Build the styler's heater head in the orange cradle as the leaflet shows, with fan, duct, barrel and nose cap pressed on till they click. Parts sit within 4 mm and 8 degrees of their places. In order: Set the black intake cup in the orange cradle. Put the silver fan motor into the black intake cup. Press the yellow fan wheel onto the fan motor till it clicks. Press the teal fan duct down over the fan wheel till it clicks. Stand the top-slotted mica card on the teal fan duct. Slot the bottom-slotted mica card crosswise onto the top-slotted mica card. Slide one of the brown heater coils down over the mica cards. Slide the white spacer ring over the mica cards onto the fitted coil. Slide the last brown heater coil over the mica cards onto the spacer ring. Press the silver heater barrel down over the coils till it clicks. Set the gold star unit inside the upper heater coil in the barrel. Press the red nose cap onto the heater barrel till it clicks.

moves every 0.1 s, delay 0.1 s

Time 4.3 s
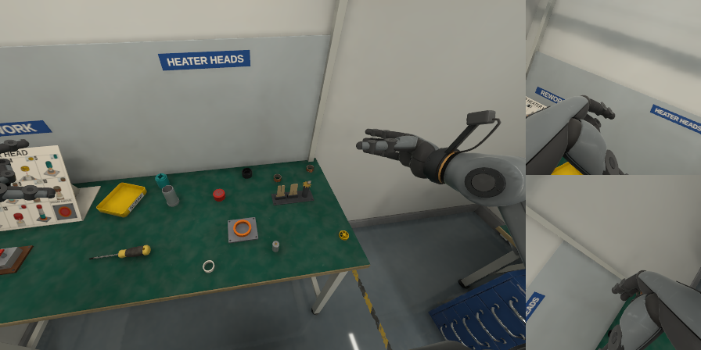C545 R560569351415519549553533578096t517487622i529606624m506607625r482607621e610600241 L398564319554540574570527434071t517513622i529395624m506456575r487460567e404608204 E490545

B543500502
B531500501
B514500500
B501500493
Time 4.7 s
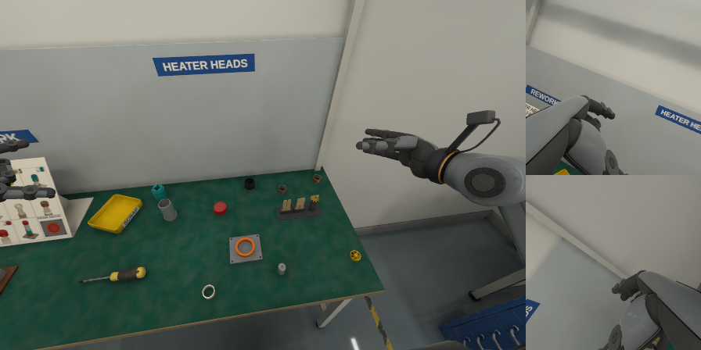C545 R561571350415520549552534578096t517487622i529606623m506607625r482607621e611599233 L398565318554541573570526433071t517513622i529395624m506456575r487460567e406607196 E490545

B498500480
L502498497 B499500463
R501502504 B500500449
L501502508 B500500439
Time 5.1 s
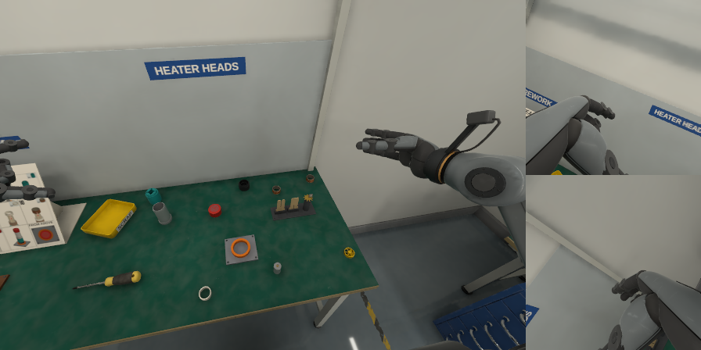C545 R561570351415519549553533578096t517487622i529606623m506607625r482607621e611600235 L398564319554540574570527434071t517513622i529395624m506456575r487460567e405608203 E490545

R502501501 B500500433
B500500428
R502498496 B500500426
B500500427
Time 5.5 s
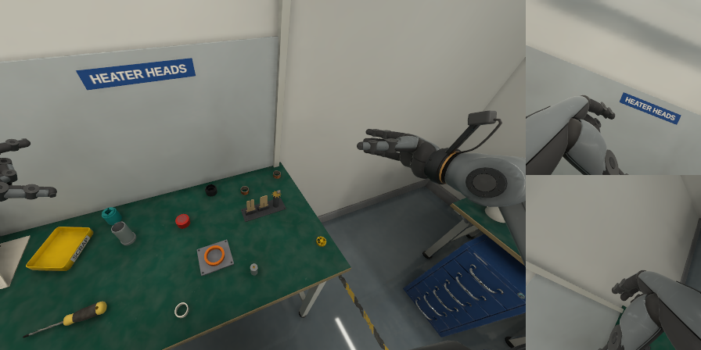C545 R561570351415519549552534578096t517487622i529606623m506607625r482607621e611600233 L398564319554541574570527434071t517513622i529395624m506456575r487460567e404608203 E490545

B500500431
B500500438
R499500500 B500500449
B500500462
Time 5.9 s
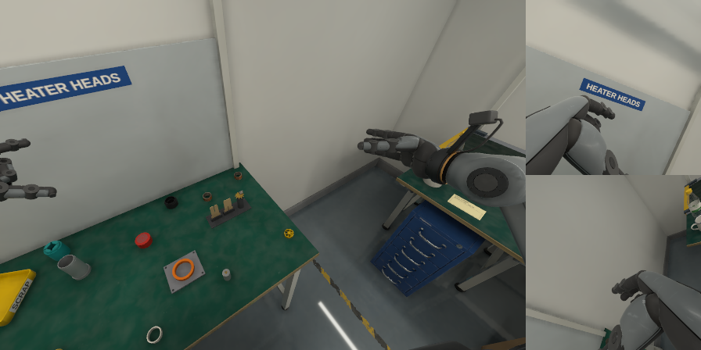C545 R561570351415520549553534578096t517487622i529606623m506607625r482607621e611600233 L399564319554541574570527434071t517513622i529395624m506456575r487460567e405608201 E490545

L500500498 B500500476
R498499500 B500500489
R497500501 L497500499
L498500499
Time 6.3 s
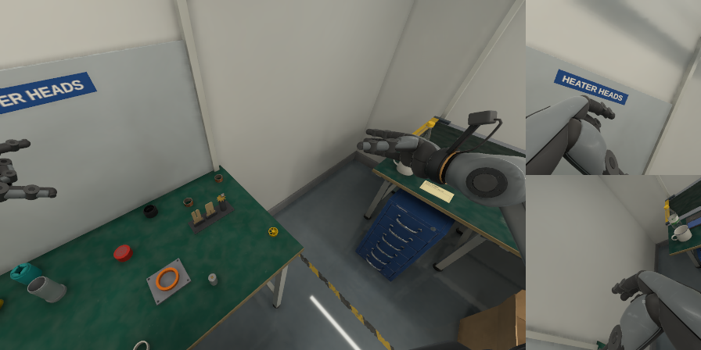C545 R561570351415519549552534578096t517487622i529606623m506607625r482607621e611600236 L399564318554541574570527434071t517513622i529395624m506456575r487460567e405608199 E490545

hold
hold
hold
hold
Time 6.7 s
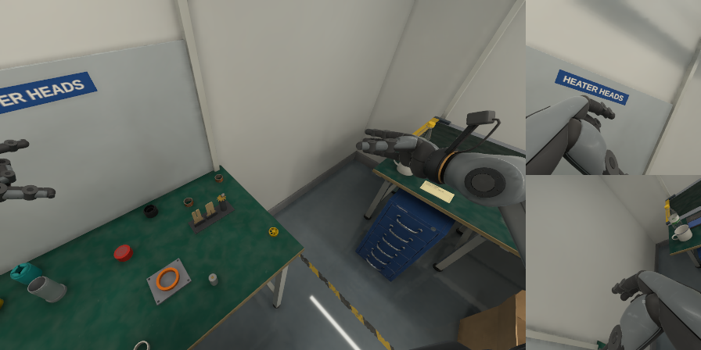C545 R560570351415519549552534578096t517487622i529606623m506607625r482607621e611600236 L398564318554541574570527434071t517513622i529395624m506456575r487460567e405608199 E490545

hold
hold
L501498500501500498500
L504493501503500495500e500501501
L506488502505501491500e500500501
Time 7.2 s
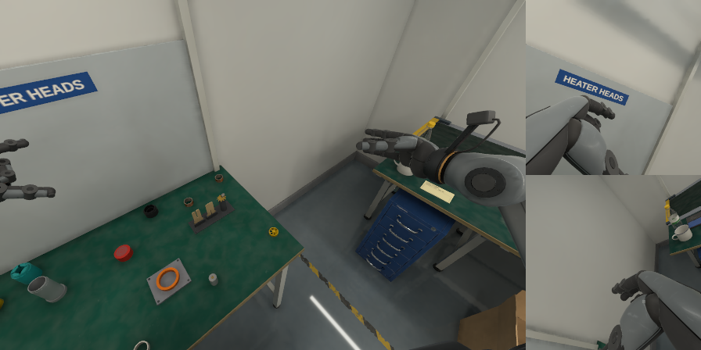C545 R560570351415519549553534578096t517487622i529606623m506607625r482607621e611600236 L399563318555537574571526434071t517513622i529395624m506456575r487460567e405608199 E490545

L508484502507502487500e501501501
L509479502510502482500e502502501
L510474501511502477500e502503502
L509470499512503473500e503503503
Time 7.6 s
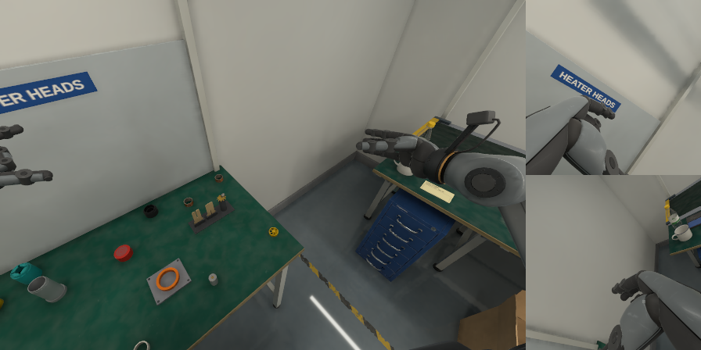C545 R561570351415519549553534578096t517487622i529606623m506607625r482607621e611600236 L403553319564512576575516435071t517513622i529395624m506456575r487460567e406608200 E490545

L508466498514505469500e503503503
L505464495516506464500e504504503
L500463492516508459500e504505504
L493464490516510455500e504505504
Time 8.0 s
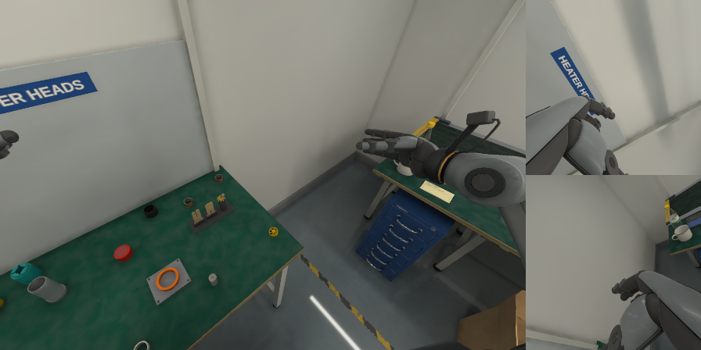C545 R560570351415519549553534578096t517487622i529606623m506607625r482607621e611600236 L405536317563461567571492430071t517513622i529395624m506456575r487460567e407610201 E490545

L486467488517511452500e505505505
L479473487517512448500e506506505
L471480486518514444500e506506505
L465490487519516441500e506505506
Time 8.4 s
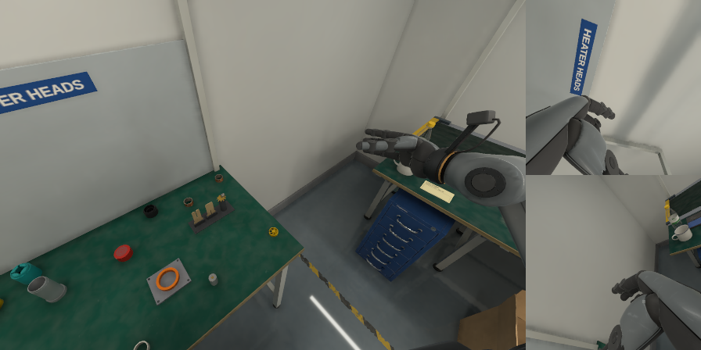C545 R560570351415519549553534578096t517487622i529606623m506607625r482607621e611600236 L395522311520411542539468413071t517513622i529395624m506456575r487460567e409612203 E490545

L461503491519517438500e506506506
L460516494519518436500e506506506
L461532499519517434500e506505505
L467545504519516434500e505505506
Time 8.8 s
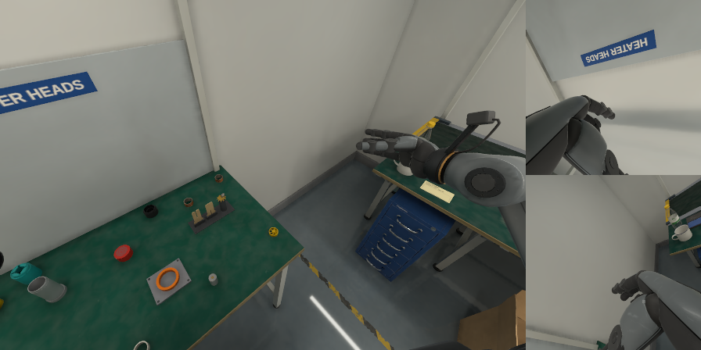C545 R560570351415519549553534578096t517487622i529606623m506607625r482607621e611600236 L375529307442421520489484402071t517513622i529395624m506456575r487460567e411614206 E490545

L476555510519515435500e504504506
L486561515518513437500e503503505
L497560518516512441500e503502505
L506558521516511446500e501501504
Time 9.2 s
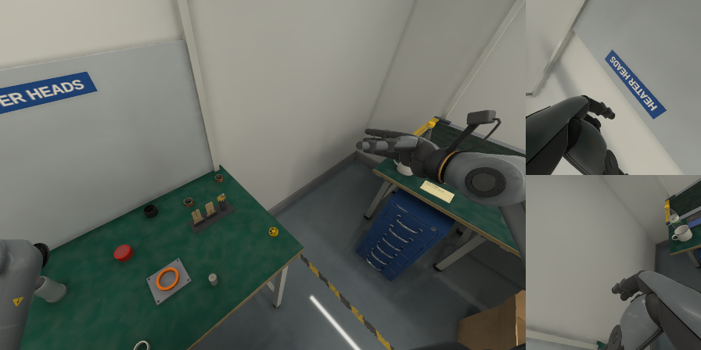C545 R560570351415519549553534578096t517487622i529606623m506607625r482607621e611600236 L367556313403493524475531408071t517513622i529395624m506456575r487460567e413616208 E490545

L513554522516509450500e500501503
L517549522516508452500e499500503
L520545522515506454500e499500502
L522543520513503455500e499499502
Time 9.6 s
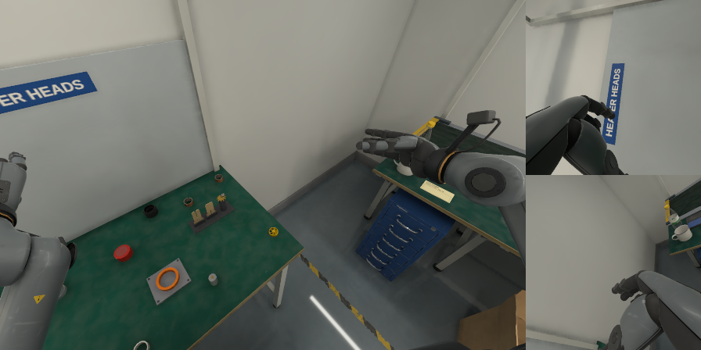C545 R560570351415519549553534578096t517487622i529606623m506607625r482607621e611600236 L375580323424551540501562422071t517513622i529395624m506456575r487460567e414616209 E490545

L523540517512501457500e499499502
L523537515511499458500e499500502
L523535513509497460500e499500502
L523532511508495462500e499500502
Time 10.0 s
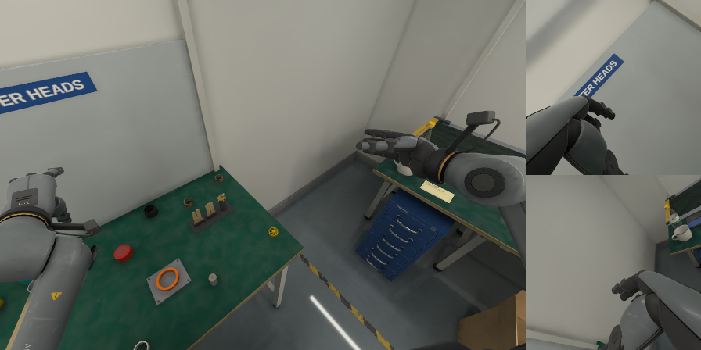C545 R560570351415519549553534578096t517487622i529606623m506607625r482607621e611600236 L386598330465579550542561433071t517513622i529395624m506456575r487460567e413616210 E490545

L522529509506494464500e499500502
L521527507505493466500e499500502
L519524506504492469500e499500501
L517523504503492472500e499500501
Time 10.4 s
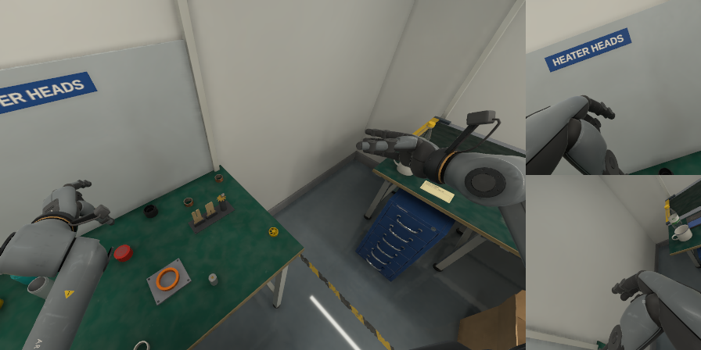C545 R560570351415519549553534578096t517487622i529606623m506607625r482607621e611600236 L397610334501583555574536444071t517513622i529395624m506456575r487460567e413617211 E490545

L516520503501492475500e499500501
L514518502501492478500e500500502
L512515502500493482500e500499501
L511513501500494484500e499499501
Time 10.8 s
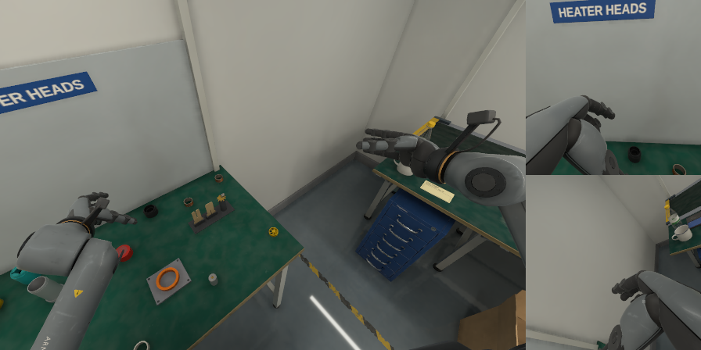C545 R560570351415519549552534578096t517487622i529606623m506607625r482607621e611600236 L404618335522578558588510454071t517513622i529395624m506456575r487460567e413617211 E490545

L508510501500494487500e499500501
L506509500499495490500e500500501
L505506500500497493500e500500501
L503504500500498496500e499500500
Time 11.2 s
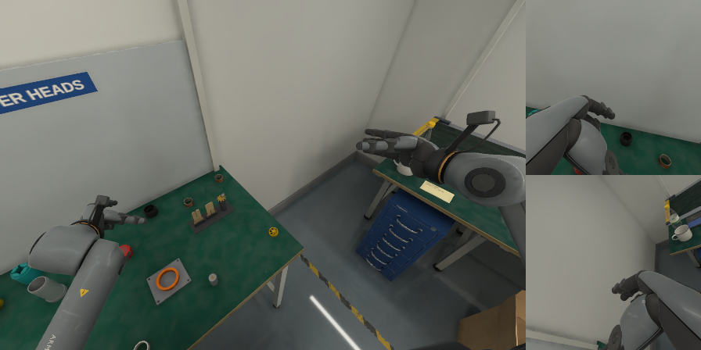C545 R560570351415519549552534578096t517487622i529606623m506607625r482607621e611600236 L407622335530574560592495461071t517513622i529395624m506456575r487460567e413617211 E490545

L501502500500499498500
hold
hold
L490499512500498500500t500496501i499509501
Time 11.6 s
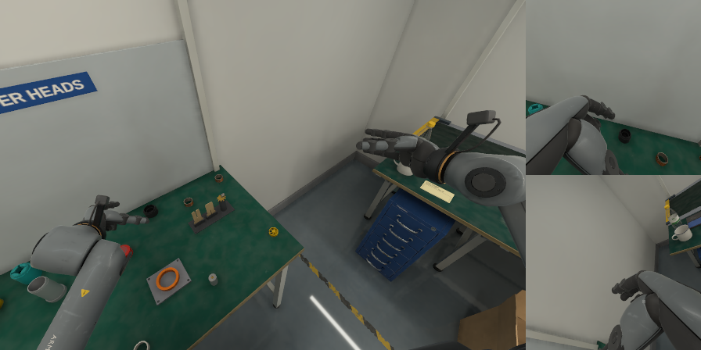C545 R560570351415519549552534578096t517487622i529606623m506607625r482607621e611600236 L407622335530573561592494462071t517513622i529395624m506456575r487460567e413617211 E490545

L480500525499496500500t500491502i499514502
L473505536499495499500t500489501i499514501
L470512540499494499500i500506500
L473525535500494499500t500495500i500503500e498499530
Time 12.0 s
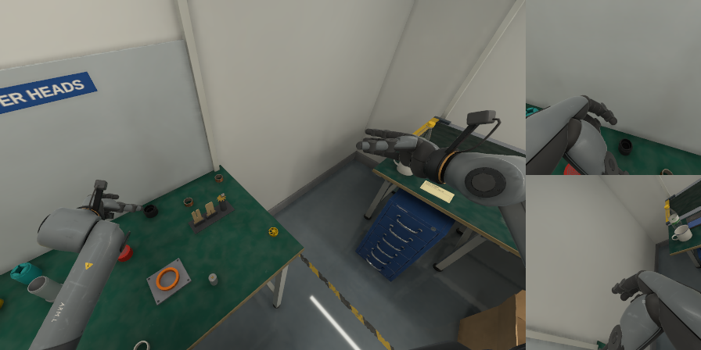C545 R561570351415520549553534578096t517487622i529606623m506607625r482607621e611600236 L397625349527574562594492468052t517502623i527410625m506456575r487460567e411617225 E490545

L478539527500495500500t500495500e502500520
L482549520500497500500t500493501i500507500m500500499e507502515
L485555518500497500500t500497500i500501500e510504514
L485559517500497500500t500494500i500505500e511504517
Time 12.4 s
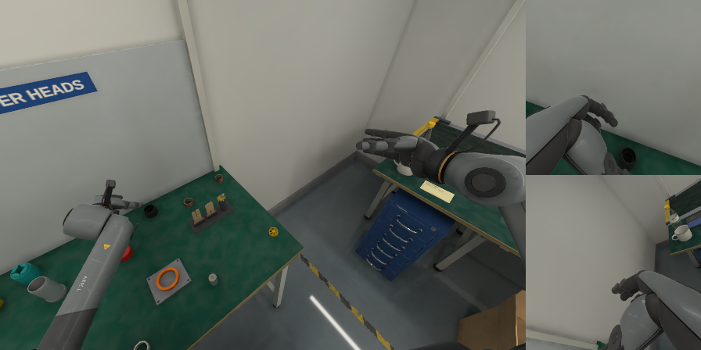C545 R560570351415519549553534578096t517487622i529606623m506607625r482607621e611600236 L388644360524574563596491473044t517496624i527414625m506456575r487460567e413617234 E490545

L486557517500497500500t499501500i500497500e512502521
L489547514500497500500m500500501e511500520
L493533509t500502500
L497518504
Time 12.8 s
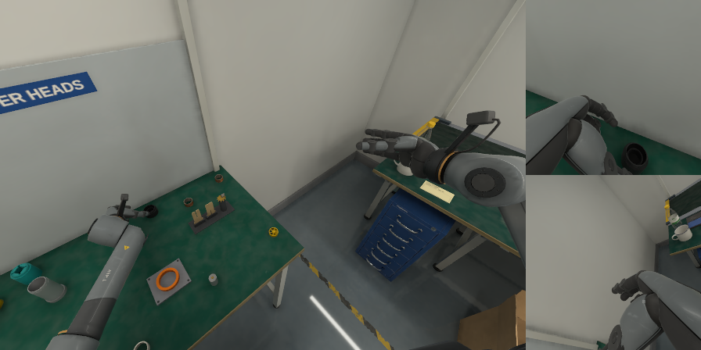C545 R560570351415520549553534578096t517487622i529606623m506607625r482607621e611600235 L383665365522574563597491477046t517496624i527412625m506456575r487460567e417618242 E490545

hold
hold
hold
L505509512
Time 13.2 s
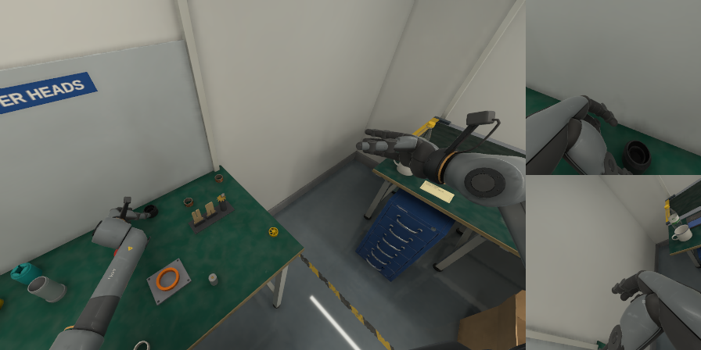C545 R560570351415519549553534578096t517487622i529606623m506607625r482607621e611600236 L382666366522574563597491477046t517496624i527411625m506456575r487460567e418618243 E490545

L509518523
L509519522
L506517515500499500500
L503512508
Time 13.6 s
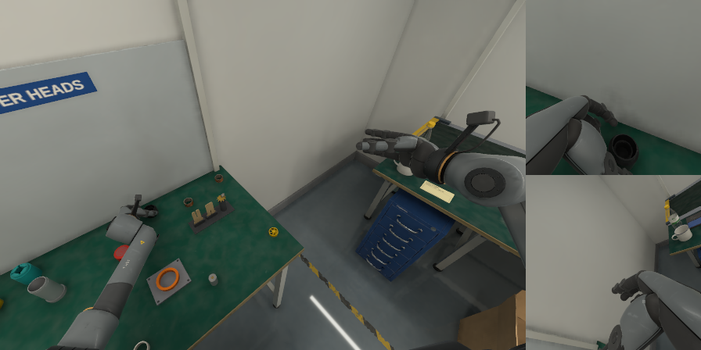C545 R560570351415520549553534578096t517487622i529606623m506607625r482607621e611600235 L386674374522574563597491477046t517496624i527411625m506456575r487460567e422616253 E490545

L501508503
L500504501
hold
hold
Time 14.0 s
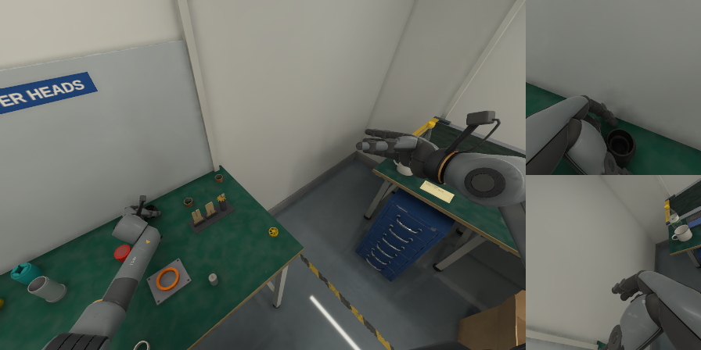C545 R560570351415519549553534578096t517487622i529606623m506607625r482607621e611600236 L386676375522574564597491478046t517496624i527411625m506456575r487460567e423616256 E490545

hold
Lt500499500i500502500
Lt500493500i499508500
Lt500490500i499512500
Lt500490500i499511500
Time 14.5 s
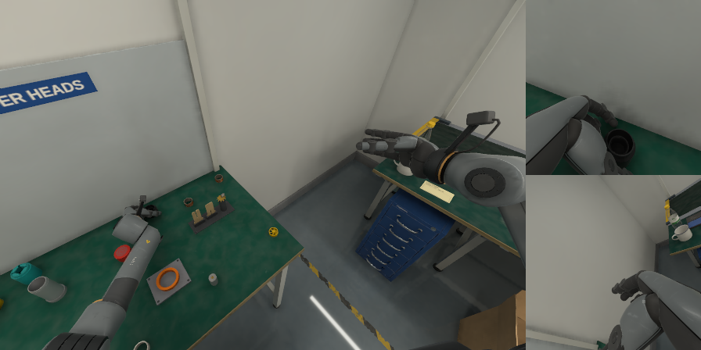C545 R560570351415519549552534578096t517487622i529606623m506607625r482607621e611600236 L386676375522574564597491478040t517493624i527416625m506456575r487460567e423616256 E490545

Lt500491500
Lt500492500i500505500
Lt500499500i499506499m500500499
Lt501489498i499517496m500500497r500500497
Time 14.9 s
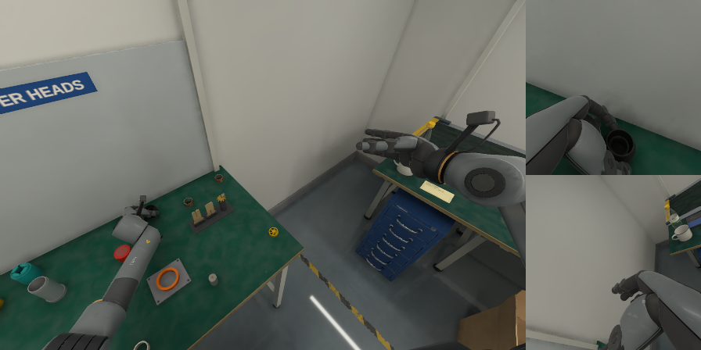C545 R560570351415519549552534578096t517487622i529606623m506607625r482607621e611600236 L386676375522574564597491477029t517485624i526423625m506456575r487460567e423616256 E490545

Lt502478495i498527492
Lt503473494i498526492m500500497r500500497
Lt504470493i498528491m500500497r500500497
Lm500500497r500500497
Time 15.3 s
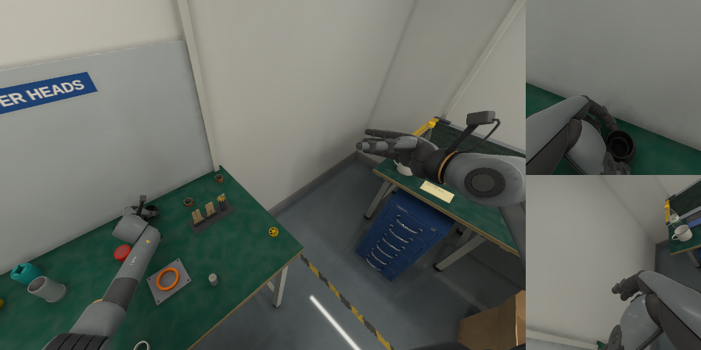C545 R560570351415519549552534578096t517487622i529606623m506607625r482607621e611600236 L386676375522574564597491478028t516485623i526427624m506456572r487460563e423616256 E490545

Lm500500497r500500497
Lm500500497r500500497
hold
Lm500500497r500499497
hold
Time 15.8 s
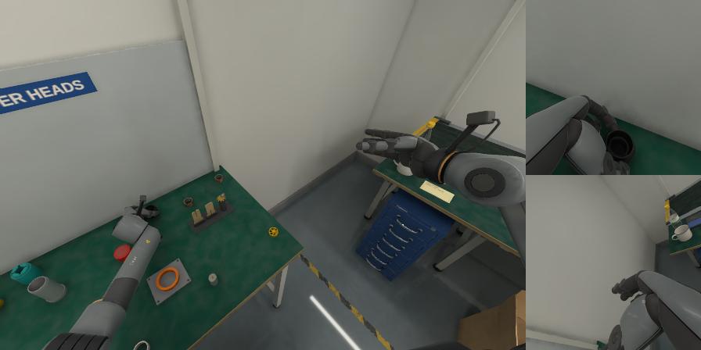C545 R560570351415519549552534578096t517487622i529606623m506607625r482607621e611600236 L386676375522574564597491478027t515485623i526426624m506456566r487459558e423616256 E490545

L499500500t505472494i498528492m500500497
Lt505473494m500499498r500499499
hold
Lt505475495i498526492m500499499r500499499
Lt504477496i498523493
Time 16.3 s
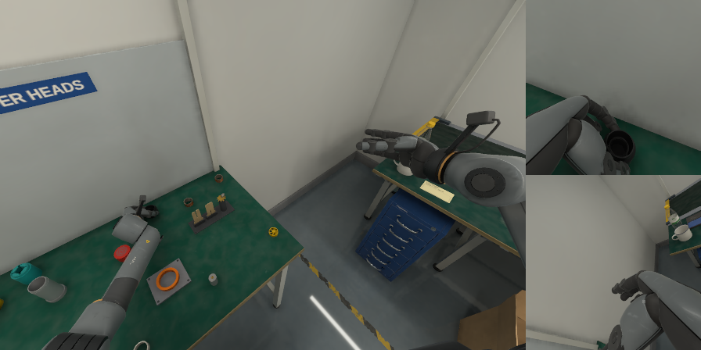C545 R560570351415519549552534578096t517487622i529606623m506607625r482607621e611600236 L386676375522574564597491478028t516485623i526427625m506455564r486458556e423615256 E490545

Lt504479496i498522494r500499500
L499494499t504480497i498521495
L500483497i498520495
L500471487500503500500t504478496i498521494e485505475
L501462473500509500500i498522494e475505458
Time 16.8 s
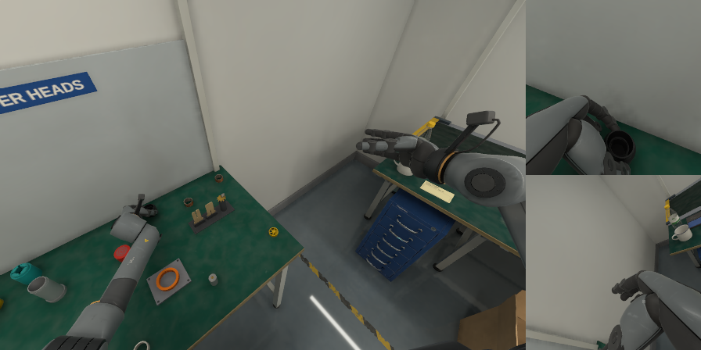C545 R560570351415519549552534578096t517487622i529606623m506607625r482607621e611600235 L386671374522574564597491477029t516486624i526427625m506455564r486457557e420617250 E490545

L502458463500512500500t504477496e469501448
L503457459500513500500t504475495i498524493e467494447
L504459459500514499500t504474495i498525492
L504462460500515499500
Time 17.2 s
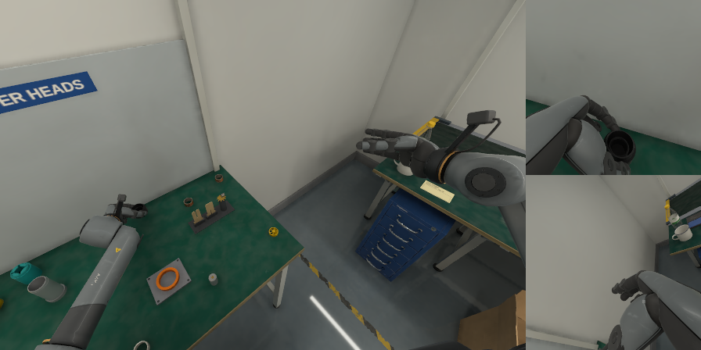C545 R561570351415519549552534578096t517487622i529606623m506607625r482607621e611600236 L387653359532574559592491462028t516486623i526427625m506455564r486457557e407615229 E490545

L506471456500517500500t505474495
L509483447500519500500e469466444
L514496444500519500500e475462444
L519508446500518499500
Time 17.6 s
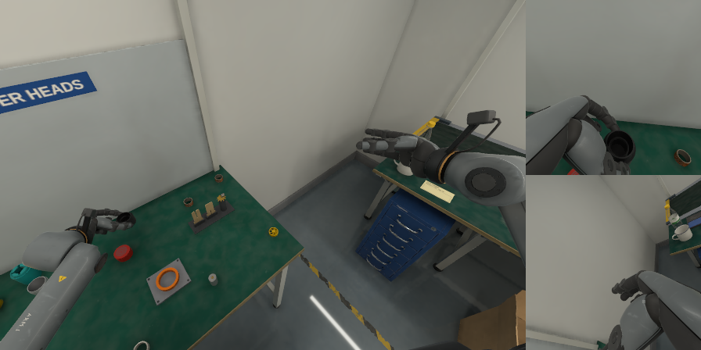C545 R560570351415519549552534578096t517487622i529606623m506607625r482607621e611600236 L391643337545574550580492440028t516486623i526427625m506455564r486457557e396602205 E490545

L521520452500516499500
L521530458500514500500
L520537462500512500500
L519540463500512499500
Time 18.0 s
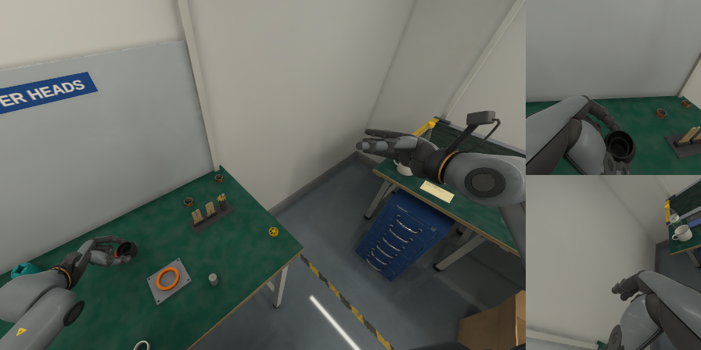C545 R560570351415519549552534578096t517487622i529606623m506607625r482607621e611600236 L400653317555574538564492424028t516486623i526427625m506455564r486457557e394593192 E490545

L517536466500511499500
L513528473500508500500
L509517483500505500500
L504507494
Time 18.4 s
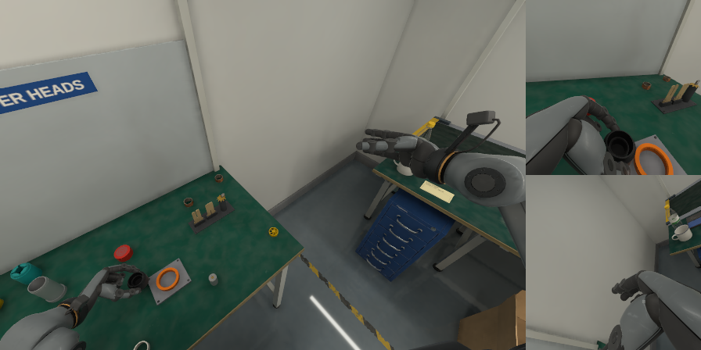C545 R561570351415519549552534578096t517487622i529606623m506607625r482607621e611600236 L407667304560574531553492416028t516486623i526427625m506455564r486457557e393588189 E490545

L501502499
hold
hold
hold
hold
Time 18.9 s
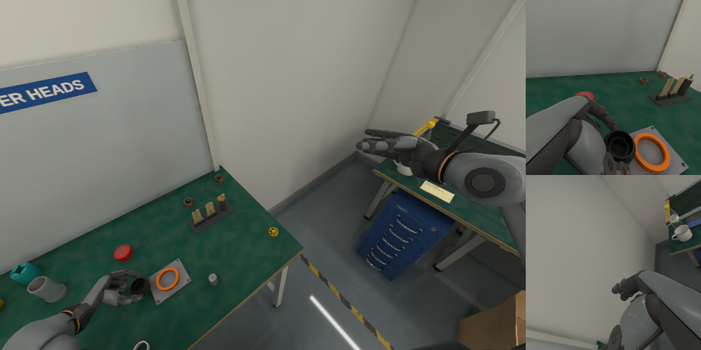C545 R560570351415519549552534578096t517487622i529606623m506607625r482607621e611600236 L408667303561574530552491415028t516486623i526427625m506455564r486457557e393588189 E490545

L500499501
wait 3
L513500507499500500500
L526501514
L531502517499500500500
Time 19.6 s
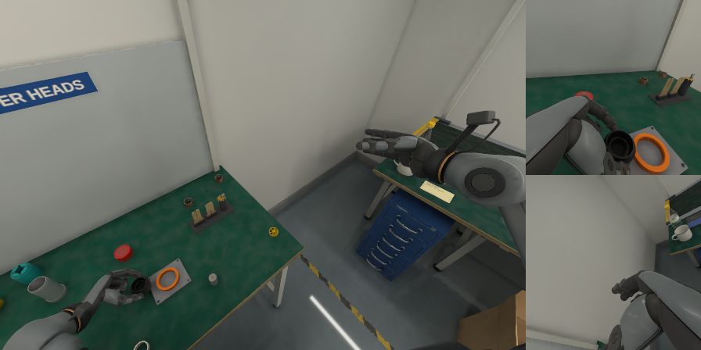C545 R561570351415520549553534578096t517487622i529606623m506607625r482607621e611600236 L412668305561574529552491415028t516486623i526427625m506455564r486457557e396593190 E490545

L530502516
L522502512
L512503507
L505502503
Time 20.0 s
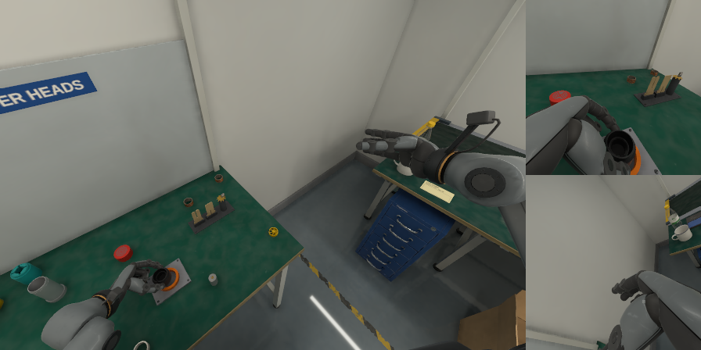C545 R560570351415519549553534578096t517487622i529606623m506607625r482607621e611600236 L422669311561574529552490415028t516486623i526427625m506455564r486457557e403602192 E490545

hold
Lt506473495i498525492
hold
hold
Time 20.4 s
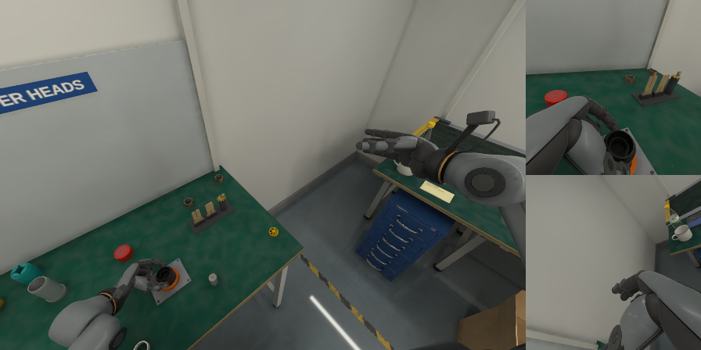C545 R560570351415519549553534578096t517487622i529606623m506607625r482607621e611600236 L423669312561574529552490415028t517486624i526427625m506455564r486457557e404603192 E490545

L500503500
L500505500
L500508500
L500509500
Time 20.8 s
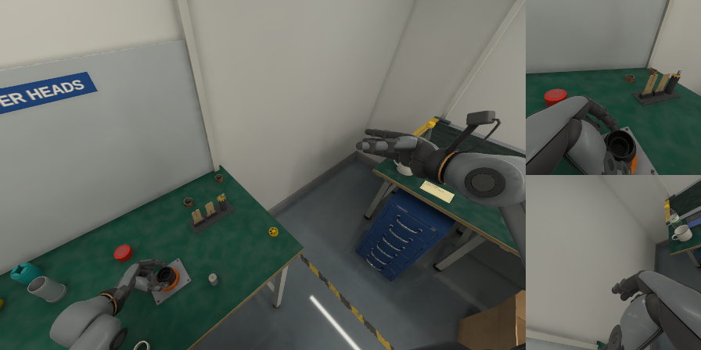C545 R560570351415519549553534578096t517487622i529606623m506607625r482607621e611600236 L423670312561574529552490415029t517486624i526427625m506455564r486457557e404603193 E490545

L500508500
L500507500
Lt504471494i497526492
Lt504470493
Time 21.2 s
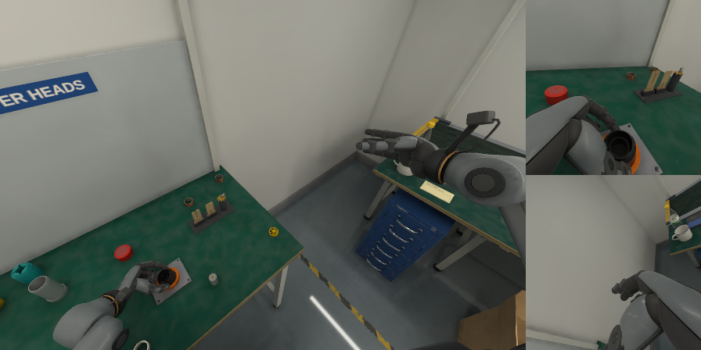C545 R561570351415519549553533578096t517487622i529606623m506607625r482607621e611600236 L423673312561574529552490415029t518486624i526427625m506455564r486457557e404604194 E490545

Lt504471494
L502503501
L502502501
L502497500
L502493501
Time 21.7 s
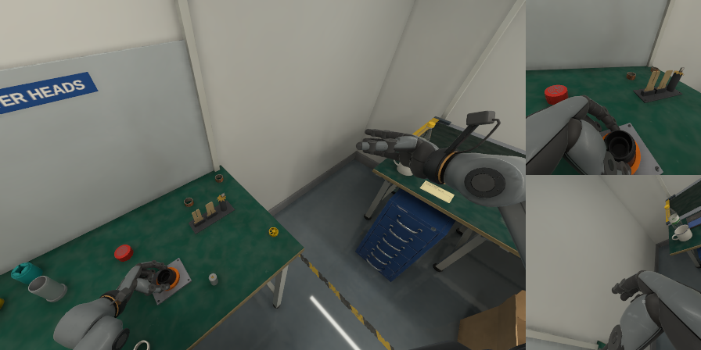C545 R561570351415519549553533578096t517487622i529606623m506607625r482607621e611600236 L423673312561574529552490415029t517486624i526427625m506455564r486457557e404604193 E490545

L501493501t505473495i498526492
hold
Lt505475495i498524493
Lt504475495
